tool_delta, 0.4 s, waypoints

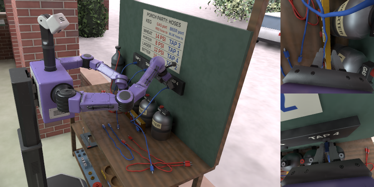R 242 624 1360, 51 81 29, 49 0 -87, 18. L -20 837 1479, 27 93 23, 91 -33 25, 28. Base. Camera 984, 4 45 89, 100 -8 0

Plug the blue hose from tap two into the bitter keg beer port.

R499500497500499500482 L532494531502500499500 B500500500
